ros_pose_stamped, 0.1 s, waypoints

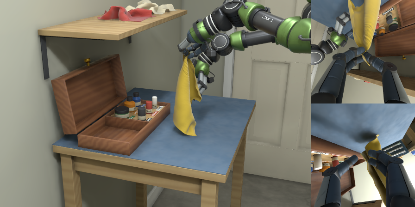R 408 -87 105, 14 72 -68, -87 42 26, 24, tips 0 -21 145, 12 19 146, -12 19 146. L 393 11 286, 50 -55 -67, 74 67 -1, 0, tips 0 7 143, 12 -4 146, -12 -3 144. Base. Camera 92 1270 559, 30 -90 -33, -95 -31 0
right_pose: {position: {x: 0.4082, y: -0.0869, z: 0.1053}, orientation: {x: -0.442, y: 0.802, z: 0.307, w: 0.257}}
right_gripper: {position: 0.0236}
right_thumb: {thumb_x: 0.0000, thumb_y: -0.0213, thumb_z: 0.1453}
right_index: {index_x: 0.0115, index_y: 0.0195, index_z: 0.1461}
right_middle: {middle_x: -0.0115, middle_y: 0.0194, middle_z: 0.1461}
left_pose: {position: {x: 0.3926, y: 0.0112, z: 0.2864}, orientation: {x: 0.369, y: 0.835, z: -0.167, w: 0.371}}
left_gripper: {position: 0.0000}
left_thumb: {thumb_x: 0.0000, thumb_y: 0.0068, thumb_z: 0.1431}
left_index: {index_x: 0.0115, index_y: -0.0042, index_z: 0.1463}
left_middle: {middle_x: -0.0115, middle_y: -0.0028, middle_z: 0.1443}
base: {forward: 0.0000, left: 0.0000, turn_left: 0.000}

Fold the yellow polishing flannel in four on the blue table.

right_pose: {position: {x: 0.4155, y: -0.0713, z: 0.1034}, orientation: {x: -0.444, y: 0.803, z: 0.303, w: 0.257}}
right_gripper: {position: 0.0233}
right_thumb: {thumb_x: 0.0000, thumb_y: -0.0207, thumb_z: 0.1454}
right_index: {index_x: 0.0115, index_y: 0.0198, index_z: 0.1462}
right_middle: {middle_x: -0.0115, middle_y: 0.0198, middle_z: 0.1462}
left_pose: {position: {x: 0.3926, y: 0.0114, z: 0.2863}, orientation: {x: 0.369, y: 0.835, z: -0.168, w: 0.371}}
left_thumb: {thumb_x: 0.0000, thumb_y: -0.0163, thumb_z: 0.1292}
left_index: {index_x: 0.0115, index_y: 0.0170, index_z: 0.1345}
left_middle: {middle_x: -0.0115, middle_y: 0.0132, middle_z: 0.1359}
